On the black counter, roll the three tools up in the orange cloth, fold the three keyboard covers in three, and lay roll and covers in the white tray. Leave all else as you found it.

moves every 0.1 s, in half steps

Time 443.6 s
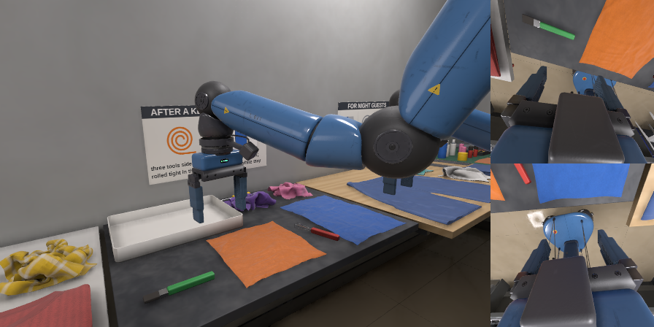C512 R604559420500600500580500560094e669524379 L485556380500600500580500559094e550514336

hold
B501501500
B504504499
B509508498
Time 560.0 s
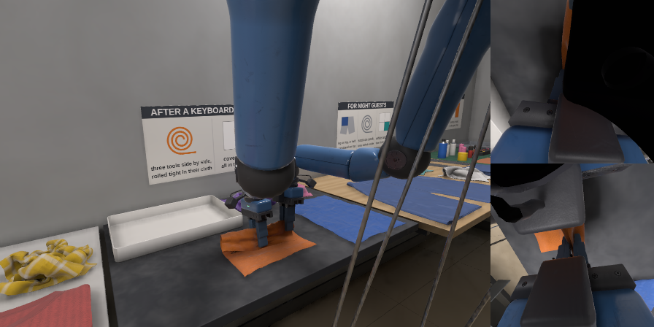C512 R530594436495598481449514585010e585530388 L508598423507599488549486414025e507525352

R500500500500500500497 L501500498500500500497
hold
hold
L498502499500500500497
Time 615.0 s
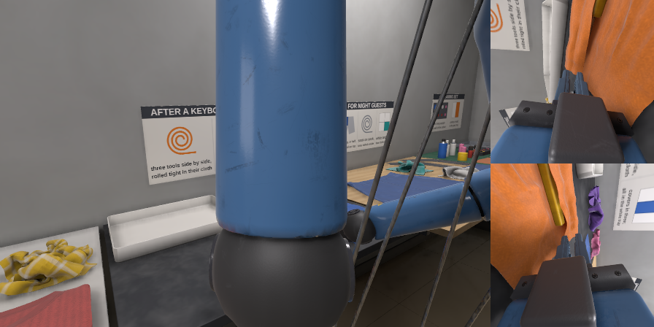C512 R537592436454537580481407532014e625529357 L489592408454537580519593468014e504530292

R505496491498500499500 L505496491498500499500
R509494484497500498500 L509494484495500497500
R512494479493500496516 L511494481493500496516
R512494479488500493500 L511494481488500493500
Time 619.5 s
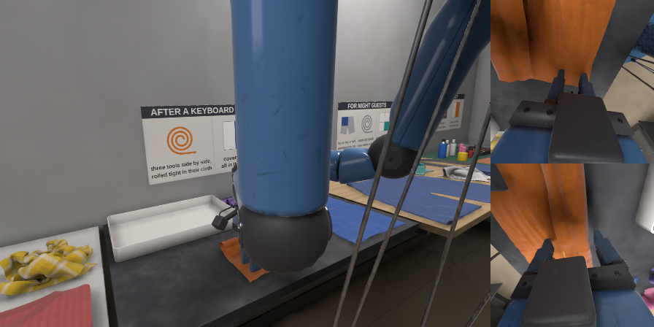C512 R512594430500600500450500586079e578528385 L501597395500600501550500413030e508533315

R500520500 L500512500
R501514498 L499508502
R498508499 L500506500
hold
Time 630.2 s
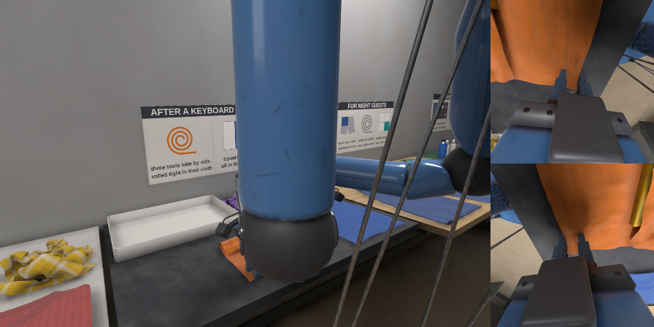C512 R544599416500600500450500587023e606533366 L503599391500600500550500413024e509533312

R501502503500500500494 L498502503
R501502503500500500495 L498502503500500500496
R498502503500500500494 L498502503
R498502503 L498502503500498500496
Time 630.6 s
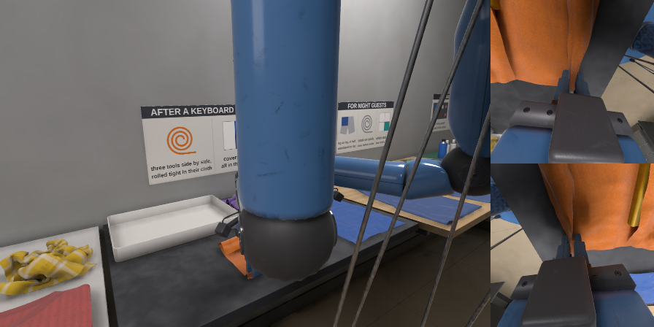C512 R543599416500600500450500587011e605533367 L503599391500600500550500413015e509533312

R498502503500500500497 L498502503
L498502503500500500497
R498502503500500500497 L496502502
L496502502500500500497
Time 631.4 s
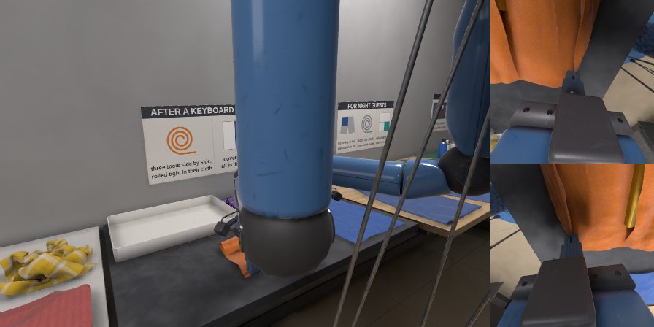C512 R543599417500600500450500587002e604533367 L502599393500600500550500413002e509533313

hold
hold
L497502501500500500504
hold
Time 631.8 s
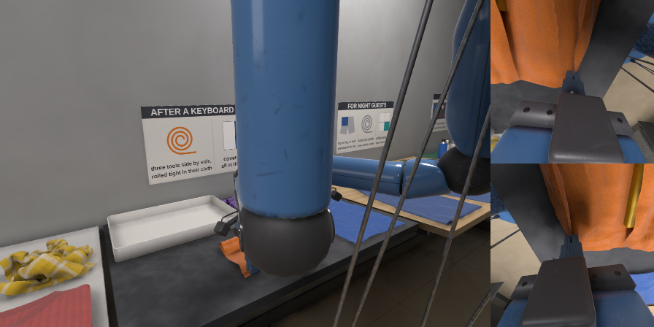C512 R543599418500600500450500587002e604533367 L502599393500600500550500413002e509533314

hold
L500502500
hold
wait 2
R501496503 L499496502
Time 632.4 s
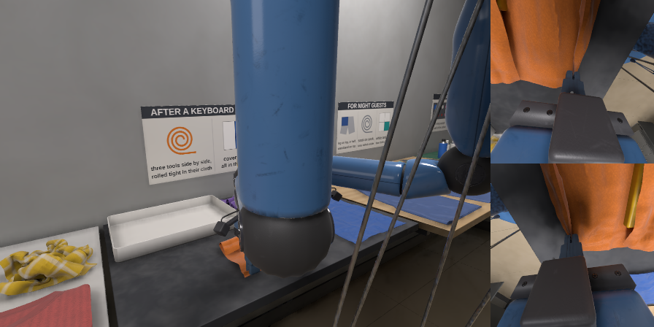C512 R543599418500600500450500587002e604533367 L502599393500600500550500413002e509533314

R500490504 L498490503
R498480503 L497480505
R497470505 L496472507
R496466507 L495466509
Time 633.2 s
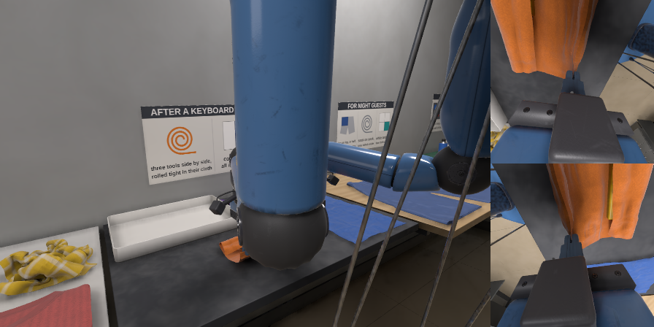C512 R541587421500600500450500587002e602533369 L500587397500600500550500413002e508533317

R489472519 L489470519
R488472521 L488472521
R486474524 L487476522
R485478526 L486478524
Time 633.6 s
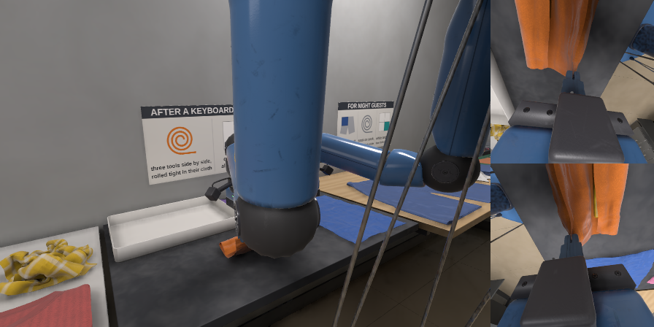C512 R538581426500600500450500587002e597533373 L497581402500600500550500413002e507533323

R485480526 L485480526
R484484528 L483484529
R483488529 L483488529
R482490531 L483490529
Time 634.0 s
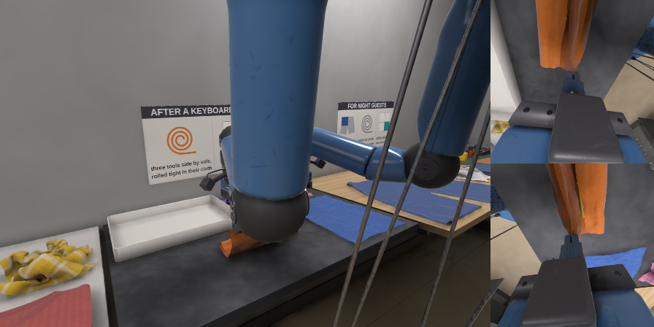C512 R534578432500600500450500587002e592532378 L493578408500600500550500413002e506532330

R483494529 L482492531
R482496531 L482496531
R482500531 L482502531
R483504529 L482506531
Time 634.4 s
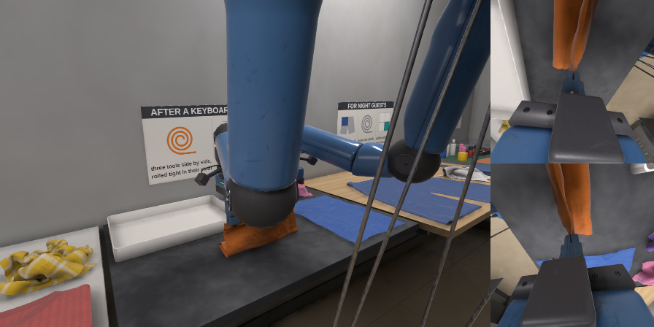C512 R531577438500600500450500587002e587530384 L490577414500600500550500413002e504530337

R483508529 L483508529
R483512529 L484512528
R488514525 L486514524
R492510518 L490510517
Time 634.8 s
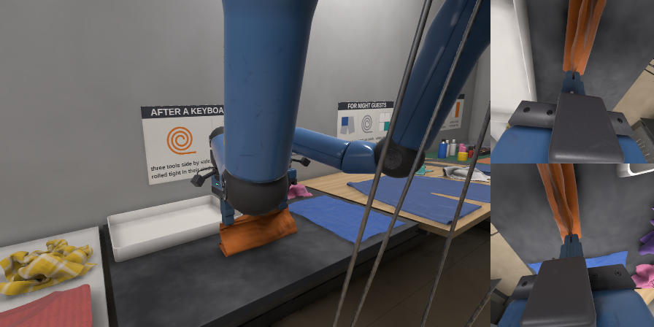C512 R527579445500600500450500587002e583529389 L486579420500600500550500413002e502528343

R494506510 L494506510
R497502505
L500500500
hold
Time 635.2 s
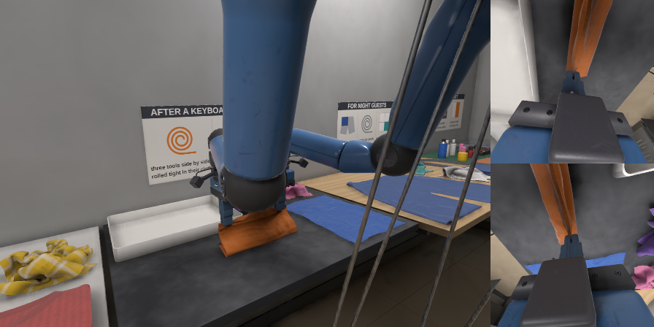C512 R526581447500600500450500587002e582528390 L485581423500600500550500413002e502528344

hold
R499502502 L498502503
R497506505 L496506507
R494510510 L493508512
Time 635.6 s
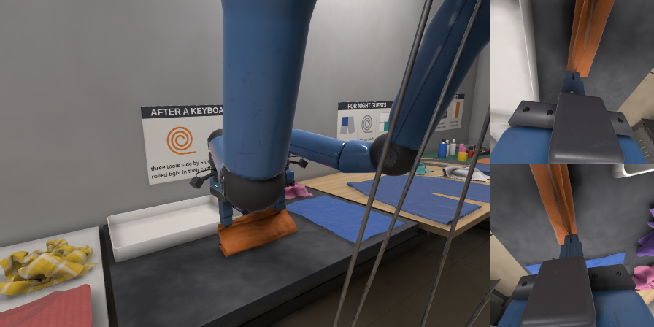C512 R526581447500600500450500587002e581528390 L484581423500600500550500413002e502527345

R492514514 L491512516
R491516516 L491516516
R491518516 L491518516
R493520512 L491520516
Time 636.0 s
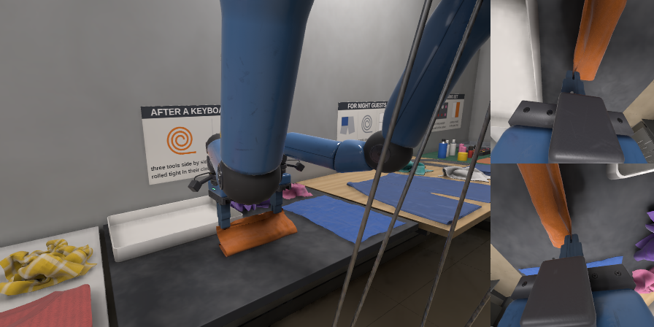C512 R524585450500600500450500587002e579527393 L482585427500600500550500413002e501526349

R493520512 L490522513
R494520510 L494522510
R496522507 L496522507
R498518503 L498516503
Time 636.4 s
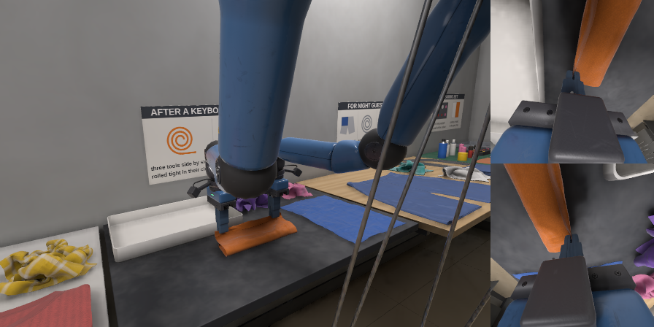C512 R522589453500600500450500587002e577526395 L481589429500600500550500413002e500525352

R499510502 L499510502
hold
L500500500
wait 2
R500500500500500500526 L500500500500500500526
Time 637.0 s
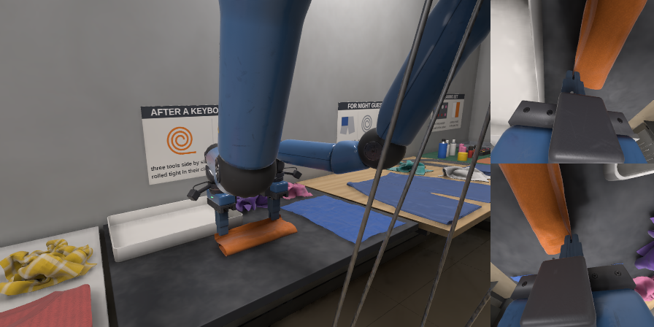C512 R522591453500600500450500587002e577526395 L481591430500600500550500413002e499525352

hold
hold
hold
hold
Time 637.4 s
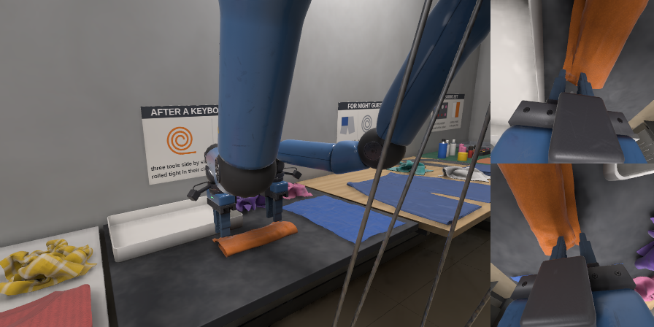C512 R522592453500600500450500587028e577526395 L481592430500600500550500413028e499525352

hold
hold
R499500502 L499500502
hold
R501500503
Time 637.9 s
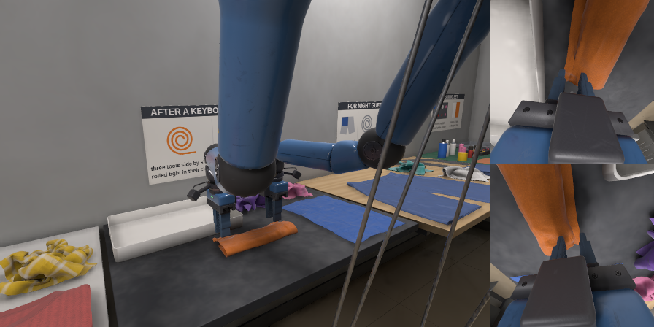C512 R522592453500600500450500587028e577525395 L481592430500600500550500413028e499524352

R499500502 L499500502
R499500502
R499496502 L499494502
R500488500 L500488500
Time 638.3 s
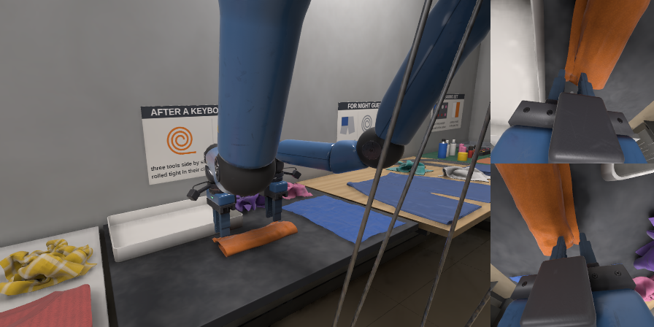C512 R522592454500600500450500587028e576525396 L481592430500600500550500413028e499524353

R500478500 L500480500
R500472500 L501472498
R501468498 L501468498
R501470494 L505470496
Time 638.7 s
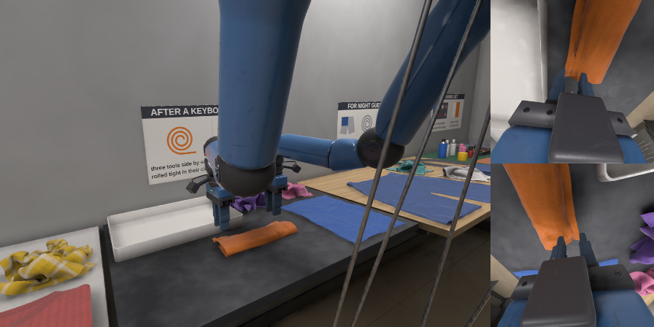C512 R522586454500600500450500587028e577525396 L480586430500600500550500413028e499525352

R502478485500500500540 L512478491500500500540
R503488474500500500540 L522488483500500500540
R504496465500500500540 L527496477500500500540
R505502459500500500540 L531500474500500500540
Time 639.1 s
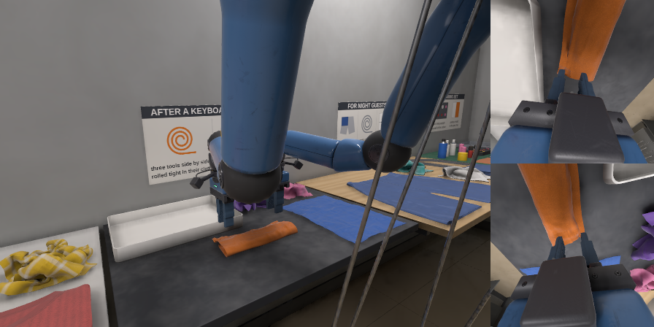C512 R522583449500600500450500587040e579527392 L485583427500600501550501413036e501526348

R505502456500500500531 L534504473500500500536
R505504456 L534504473
R505504459 L533502475
R506502462 L531502474
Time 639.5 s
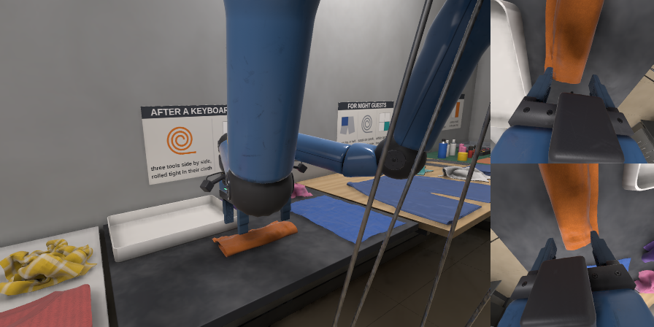C512 R523583439500600501450499587068e583529386 L492583421500600501550501413072e504529342

R503502467 L526502478
R501502478 L518502485498500499500
R500500488 L508502493
R500500496 L504502498
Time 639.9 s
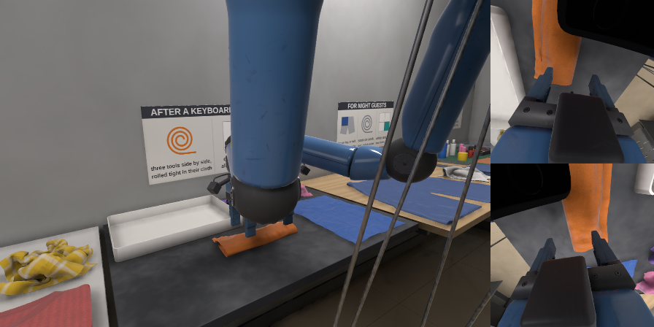C512 R524584434500600501450499587071e585530383 L496584418500600500550500413072e506530338

hold
hold
hold
R498506499500500500506 L498504499500500500506
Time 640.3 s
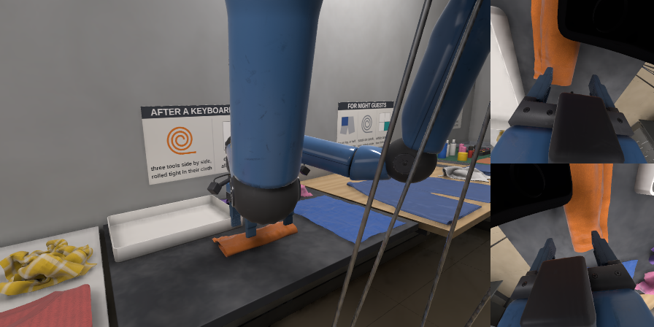C512 R524584434500600500450500587071e585530383 L496584418500600500550500413072e506530338

R495512497 L497510498
R490516494 L495518497
R486520492 L495522497
R486524492 L493522496
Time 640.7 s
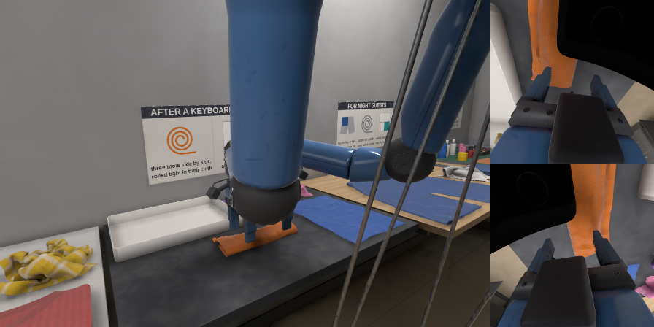C512 R522587433500600500450500587077e585530383 L495587417500600500550500413078e506530338

R486522492 L493522496
R488518497 L493518500
R488512505 L492512507
R488506512 L490506513
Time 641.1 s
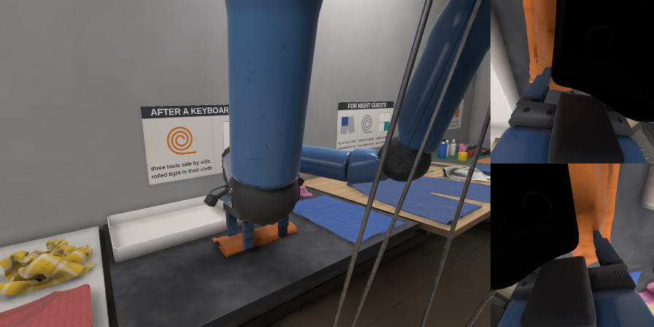C512 R519592432500600500450500587077e583530384 L494591417500600500550500413078e505530338

R491504516 L491504516
R491504516 L491504516
R493508512 L493506512
R496510507 L496510507
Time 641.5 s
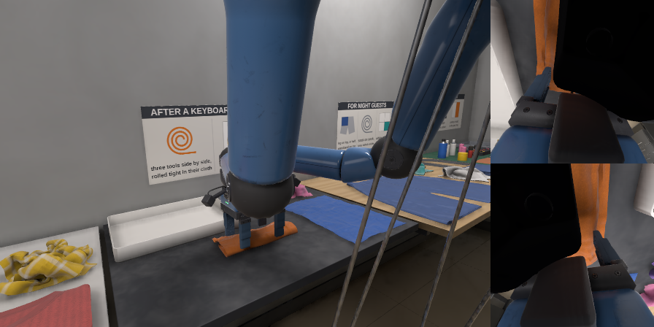C512 R517593435500600500450500587077e580529386 L492593420500600500550500413078e504529342

R497510505 L498512503
R499512502 L499512502
R500514500 L499514502
R501512498 L500510500
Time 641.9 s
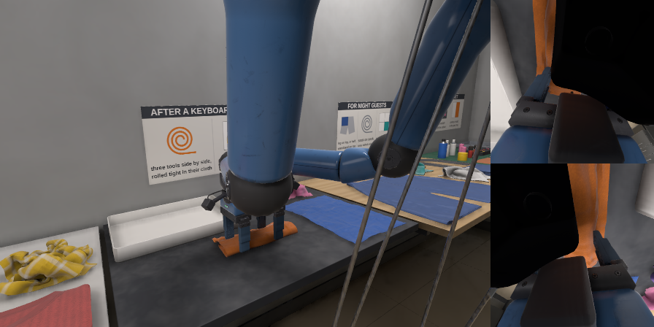C512 R517596436500600500450500587077e579528387 L491596421500600500550500413078e504529343

R500506500 L500506500
R500502500 L502504501
hold
hold
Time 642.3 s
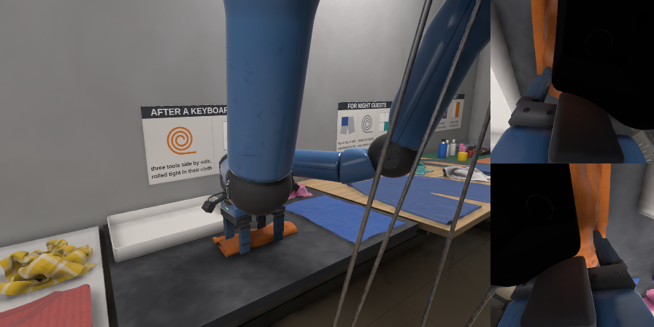C512 R517597436500600500450500587077e579528387 L491597421500600500550500413078e504528343

hold
R500500500500500500497 L500500500500500500497
hold
R501500498500500500497 L500498500500500500497
R501500498500500500497 L501498498500500500497
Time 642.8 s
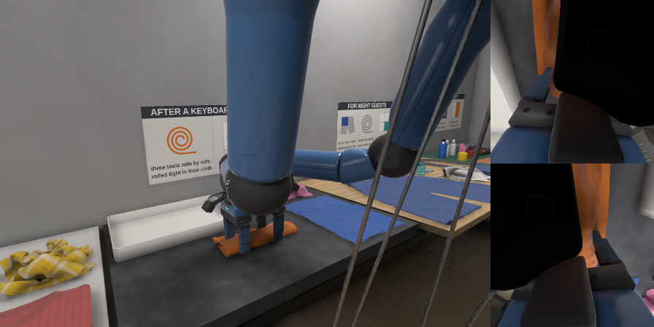C512 R517597436500600500450500587074e579528387 L491597421500600500550500413072e504528343

R500500500500500500497
R500500500500500500497 L500500500500500500497
R500498500500500500497
R500500500500500500497 L500500500500500500497
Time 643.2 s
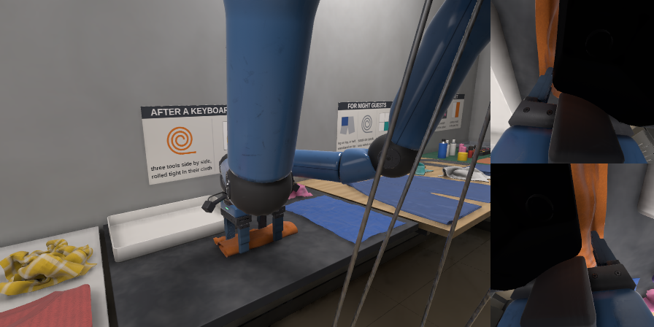C512 R517597436500600500450500587068e579528387 L491597421500600500550500413066e504528343

R500500500500500500497
R500500500500500500497 L500500500500500500497
R500498500500500500497
R501498498500500500497 L500498500500500500497
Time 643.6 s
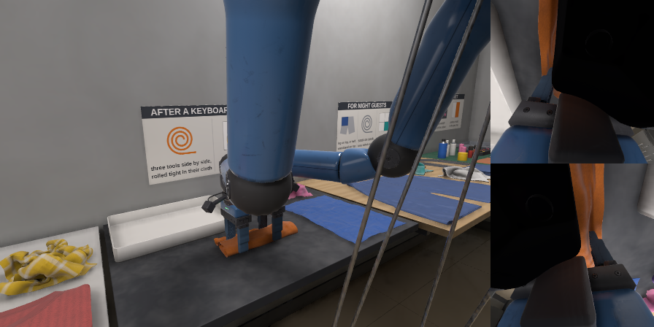C512 R517597436500600500450500587063e579528387 L491597421500600500550500413063e504528343

R501500498500500500497
R500500500500500500497 L501500498500500500497
R500500500500500500497
R500500500500500500497 L500500500500500500497
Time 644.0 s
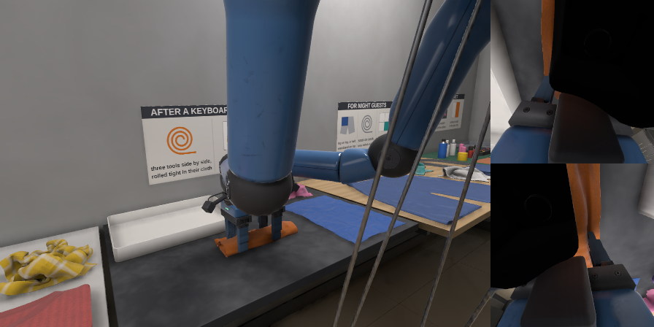C512 R517597436500600500450500587057e579528387 L492597421500600500550500413057e504528343

R500500500500500500497
R500498500500500500497 L500498500500500500497
R500498500500500500497
R501500498500500500497 L500500500500500500497
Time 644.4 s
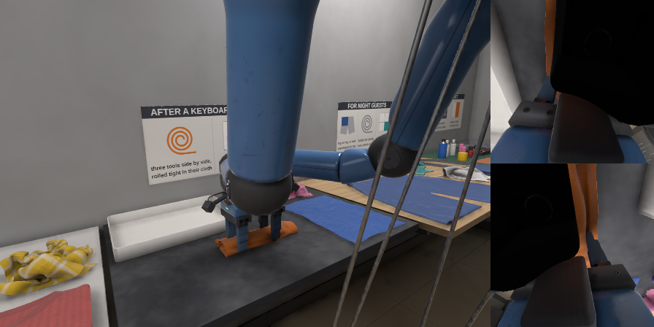C512 R517597436500600500450500587051e579528387 L492597421500600500550500413048e504528343

R501500498500500500497
hold
R500500500500500500497
R500500500500500500497
R500500500500500500497
R500500500500500500497 L500500500500500500503
R500500500500500500497
R500500500500500500497
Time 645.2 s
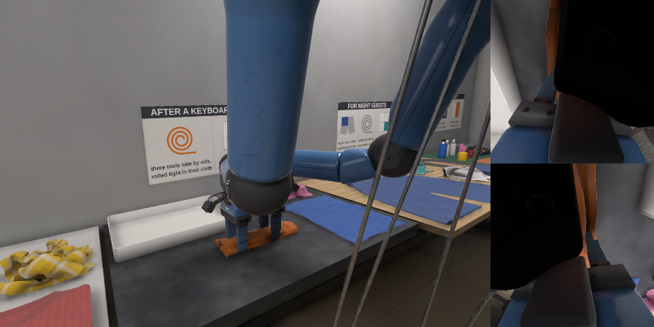C512 R517597436500600500450500587050e579528387 L491597421500600500550500413051e504528343

R500500500500500500497
R500500500500500500497 L501498498500500500497
hold
R501500498500500500497 L500500500500500500509
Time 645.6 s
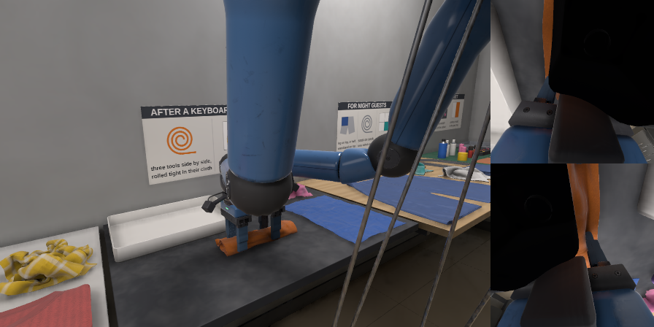C512 R517597436500600500450500586050e579528387 L492597421500600500550500413048e504528343

hold
R500500500
hold
hold
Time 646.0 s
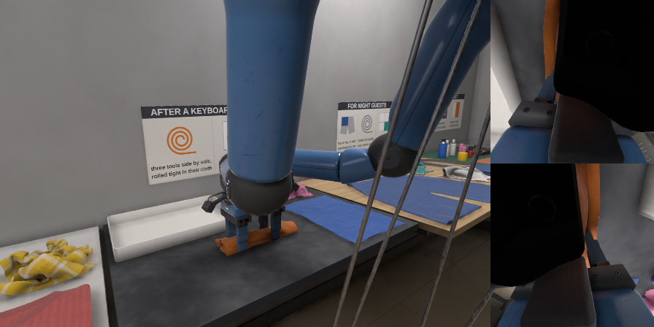C512 R517597436500600500449500586049e579528387 L491597421500600500550500413050e504528343

hold
hold
hold
R500500500500502500497
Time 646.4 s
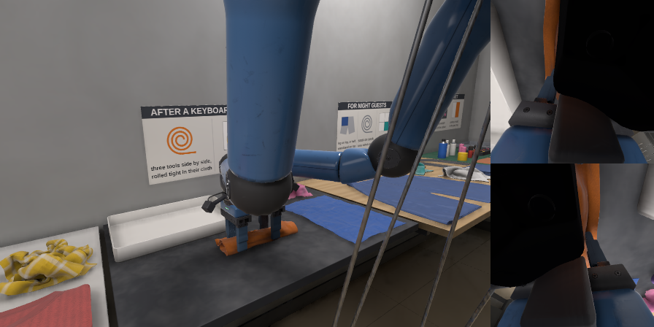C512 R517597436500600500449500586049e579528387 L491597421500600500550500413050e504528343

hold
hold
hold
hold
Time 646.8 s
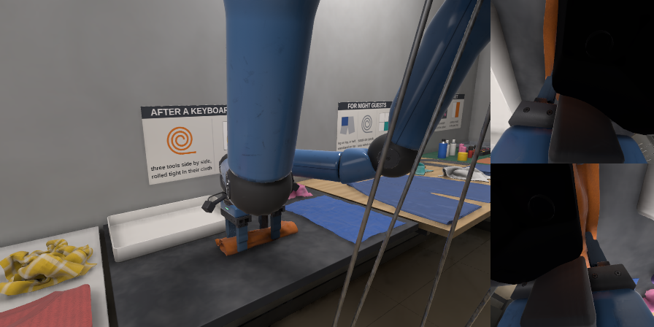C512 R517597436500600500449500586049e579528387 L491597421500600500550500413050e504528343

hold
hold
hold
hold
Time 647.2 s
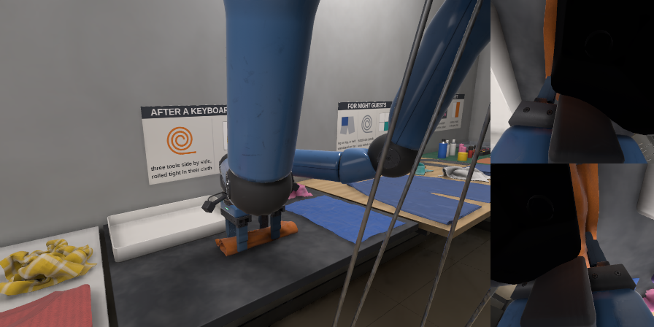C512 R517597436500600500450500587049e579528387 L491597421500600500550500413050e504528343

R500502500500500500497
hold
R503500499 L500498500
R503496499500500500497 L501494498
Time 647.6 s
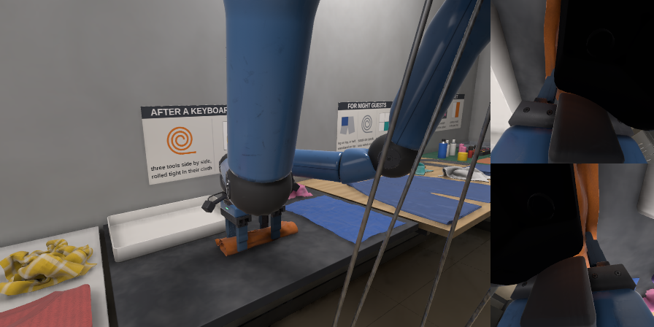C512 R517597436500600500450500586049e579528387 L491597421500600500550500413050e504528343

R501488498500500500497 L502486497
R500478496500500500497 L502478497
R503472490498500499497 L505472491498500499500
R509470484495500497497 L509472484495500497500
